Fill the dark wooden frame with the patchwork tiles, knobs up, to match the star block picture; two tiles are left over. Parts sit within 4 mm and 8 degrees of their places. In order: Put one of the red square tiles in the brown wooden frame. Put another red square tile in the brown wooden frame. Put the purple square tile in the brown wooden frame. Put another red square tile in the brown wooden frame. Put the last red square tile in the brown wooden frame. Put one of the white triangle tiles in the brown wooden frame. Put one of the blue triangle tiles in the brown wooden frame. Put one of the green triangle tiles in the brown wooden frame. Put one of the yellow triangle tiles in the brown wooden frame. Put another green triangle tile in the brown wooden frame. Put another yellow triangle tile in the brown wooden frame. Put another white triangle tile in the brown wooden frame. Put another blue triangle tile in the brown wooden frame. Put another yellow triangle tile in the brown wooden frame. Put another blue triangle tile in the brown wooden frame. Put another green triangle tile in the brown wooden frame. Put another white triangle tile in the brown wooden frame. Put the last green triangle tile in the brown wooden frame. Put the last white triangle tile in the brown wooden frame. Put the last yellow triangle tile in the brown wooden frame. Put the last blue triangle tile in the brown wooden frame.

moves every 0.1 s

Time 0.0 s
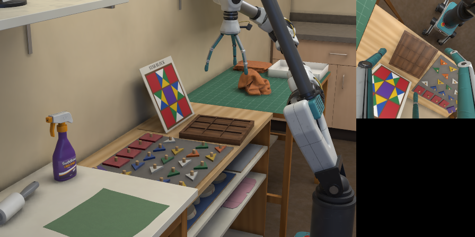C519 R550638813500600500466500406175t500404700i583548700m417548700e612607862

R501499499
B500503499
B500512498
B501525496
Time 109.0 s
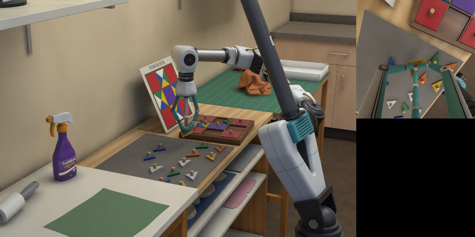C519 R505689766500600500589500454007t500490698i508505698m491505698e586628807

R538499560500539499500
R539499559500540499500
R539498559501541499500
R538498559501541500500e548513509
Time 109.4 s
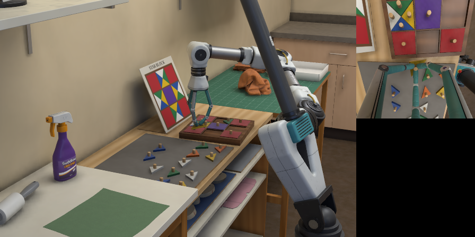C519 R519689788500600499556499417007t500490698i508505698m491505698e604632812

R538499560501541499500e545511506
R538499559500540500500e543513504
R539499560500540499500e539512502
R539500560501537499500i486490494
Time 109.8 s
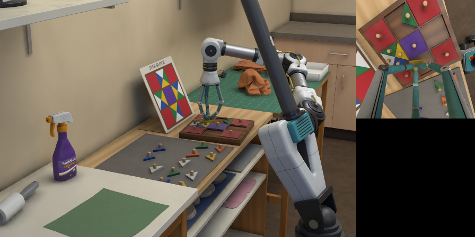C519 R531689808499600499513499401007t500490698i508505698m491505698e619636814

R538501559501532499500
R534507552501523499500
R526516539
R517520524501505500500
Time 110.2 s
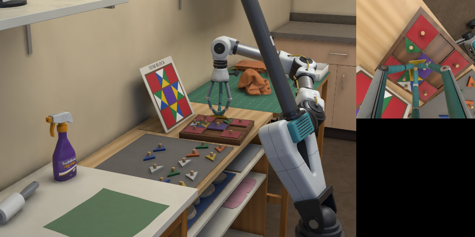C519 R543692827500600499483499402007t500490698i508505698m491505698e629641814

R508518511
R503512503
hold
hold
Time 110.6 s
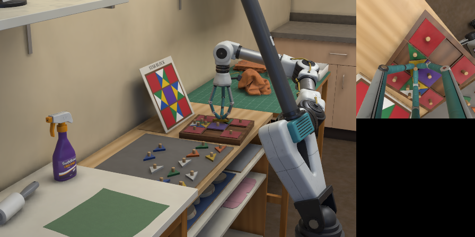C519 R545697830500600500482500402007t500490698i508505698m491505698e631643814

hold
Ri486490493m512493495
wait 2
R500499498
R500500498
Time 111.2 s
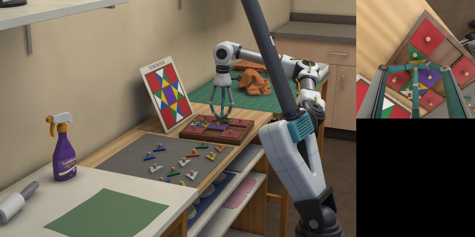C519 R545697830500600500482500402007t500490698i508505698m491505698e631643814

R500504498
R501507498
R501507497
R501504496500501500500
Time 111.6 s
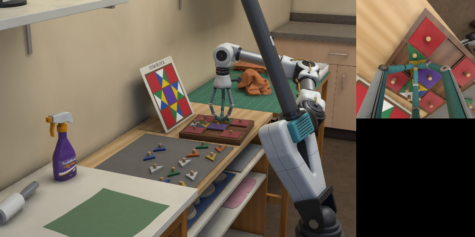C519 R545699829500600500482500402007t500490698i508505698m491505698e632644815

hold
R501500497
hold
hold
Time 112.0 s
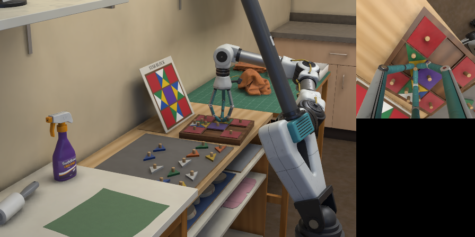C519 R545700829500600500481500402007t500490698i508504698m491505698e632644815

R500499499
hold
hold
hold
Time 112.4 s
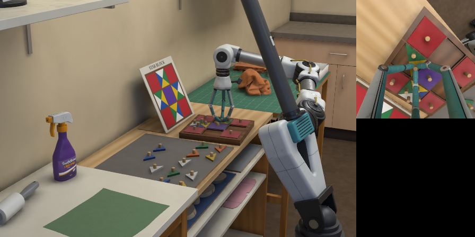C519 R545700829500600500481500402007t500490698i508504698m491505698e632644815

Rt500505498i493495497m506497498
Rt500499500i500500501m500500501
Ri501500500m499500500
Rt500499500i501501500m499501500
Rt500498500i502501499m498501499
R500496498t500497500m498501500
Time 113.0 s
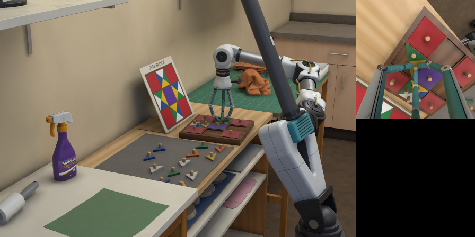C519 R545700829500600500481500402011t500487698i510506698m489506698e632644815

R500488498t500491500i509505500m491505500
R500479496t500491501i509506501m491505501
R497473484500498500500t500493501i508505502m492505501
R493472469500496500500t500496501i504502501
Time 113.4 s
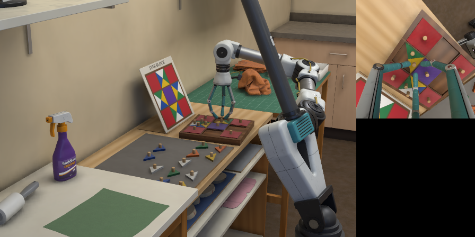C519 R545694827500600500482500402033t500477699i519511699m480511699e631643814

R488478451500493499500i502501501e489486498
R485485440500491500500e486487499
R484493433500490499500e483486499
R483497431500490500500
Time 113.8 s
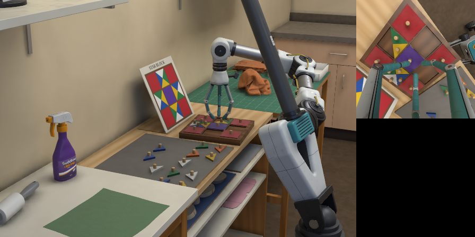C519 R540690808500600501492501400035t500476699i521512700m479512699e627638814

R483499431500490500500
R483498431499490500500
R483499430499490500500e470487498
R483499431499490500500e466485496
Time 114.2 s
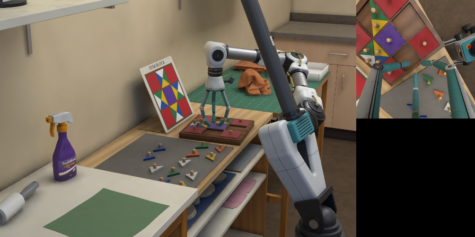C519 R534690786500600501503501400035t500476699i521512700m479512699e618634814

R483499430499490500500e463483494
R483498431499490500500e460483492
R483499431499489500500
R483499431499489500500
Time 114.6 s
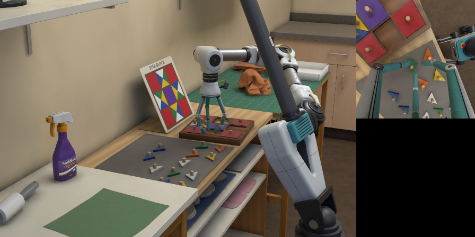C519 R528690763501600501515501401035t500476699i521512700m479512699e604627811

R483499431499489500500
R484499430499490500500
R484499430499490501500e451482477
R483499431499490501500e449484473
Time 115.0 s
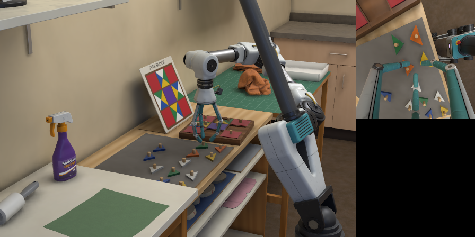C519 R523690741501600500526500404035t500476699i521512700m479512699e587621804

R483498431500490501500e448485470
R483499431500490500500e446489467
R483500431499490500500e448489462
R484500431499490500500
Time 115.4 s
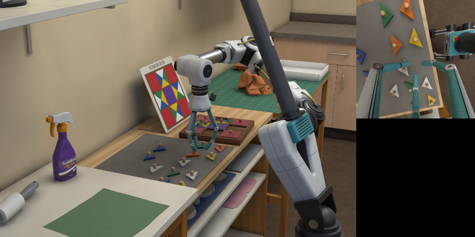C519 R517690719501600501537500407035t500476699i521512700m479512699e569615792

R484502431499490500500
R484506434499490500500
R486513444499489501500
R490519457499490501500
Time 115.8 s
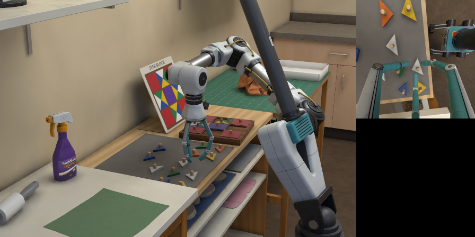C519 R512693698501600500548500412035t500476699i521512700m479512699e553613778

R495520475500491501500
R498516487500493501500
R500509495
hold
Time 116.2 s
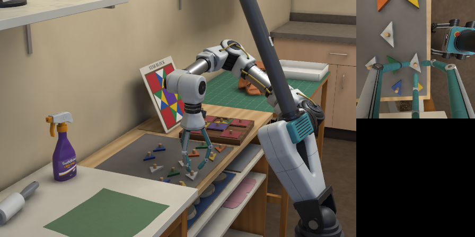C519 R511698694500600500554500416035t500476699i521512700m479512699e548615773

R500500499500499500500
hold
R500499499
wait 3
R500500500
hold
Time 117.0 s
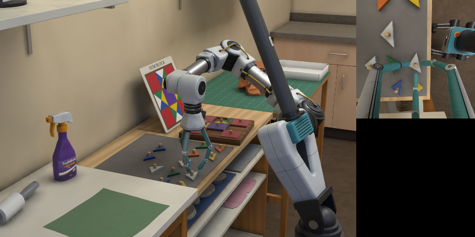C519 R511698694500600500555500416035t500476699i521512700m479512699e548616774

hold
hold
hold
R500505498t500505500i495497500m505497500
R500511498t500511500i490494500m509495500
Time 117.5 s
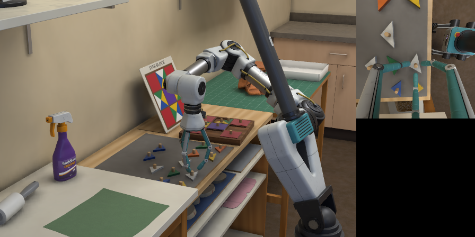C519 R511699694500600500555500416030t500478699i518511700m481511699e548616774

R500515498t500511500i489494500m510494500
R500513498t500501500i498499500m502499500
Rt500505498i493496497m507496497
R500503499t500502500i498499500m502499500
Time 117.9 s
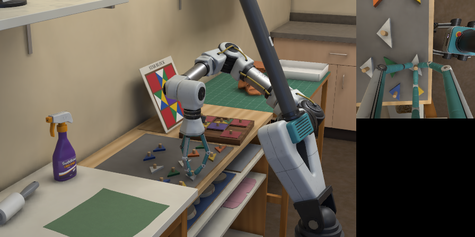C519 R511703694500600500555500416011t500487698i510506698m490506698e546618774

Ri497498500m503498500
Rt500499500m500500501
Rt500504498i493496497m507496497
Rt500509496i487492494m513493494
Rt500511496i485491493m515492493
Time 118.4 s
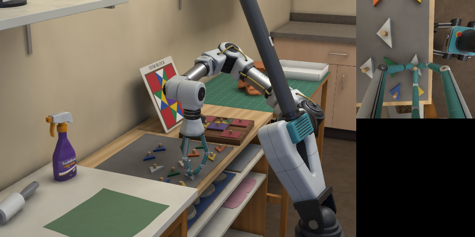C519 R510703694500600500555500416008t500488698i508504698m491505698e546618774

Rm513492494
Ri486493494
hold
R501494499
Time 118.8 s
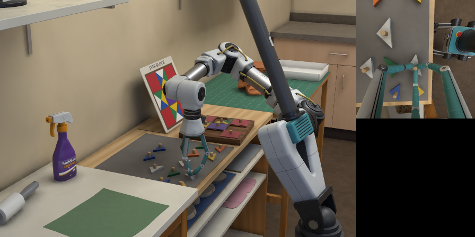C519 R510703694500600500555500416007t500489698i507504698m492505698e546618774

R501485499
R502473504
R504463513
R508464528499498500500
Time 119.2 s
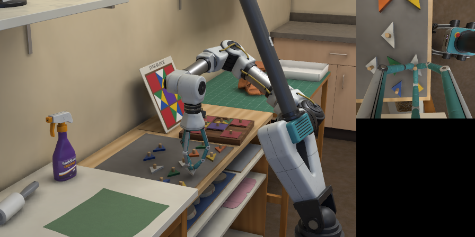C519 R511696695500600500555500416007t500489698i507504698m492505698e549615775

R513472546500494500500e537499538
R517484560500489500500
R519492567500484500500
R519497569500480499500
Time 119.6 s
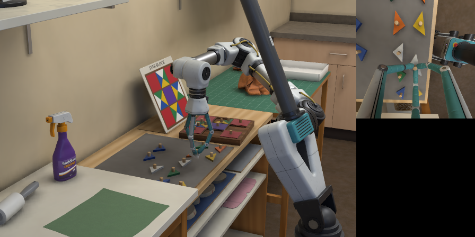C519 R516689713500600500563500422007t500489698i507504698m492505698e562616789

R518499569501478499500
R519500569501477499500i487492494
R519499568501477500500e554525537
R519499569501477500500e556525533
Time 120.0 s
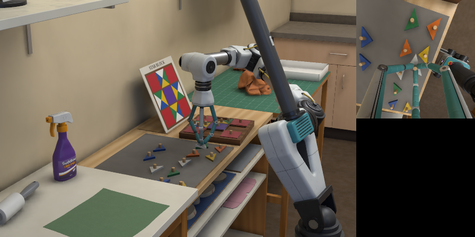C519 R521689736500600499581499441007t500489698i507504698m492505698e579625803

R519499569501477500500e556525528
R519498569501477500500e555526524
R519499569501477500500e553526520
R519500569501477500500e551525516
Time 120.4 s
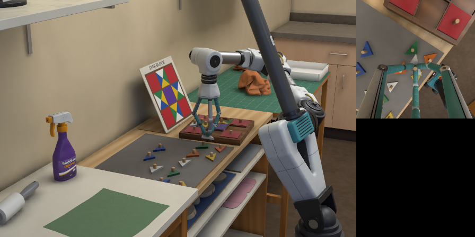C519 R528689759500600499593500464007t500489698i507504698m492505698e597633812

R519500569501477499500e547523512
R519498569501477500500e547521509
R520497568501477500500e543519506
R519499569501477500500e539518504
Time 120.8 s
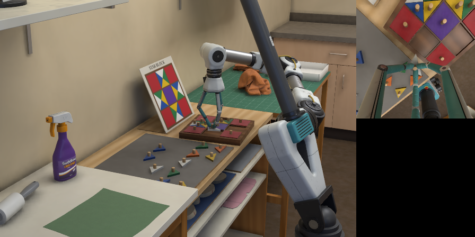C519 R534689782500600499599500489007t500489698i507504698m492505698e613640815

R519499569501477500500e534515502
R519499569501477500500e529514501
R519499569501477500500e525512500
R519499569501476500500e523509499
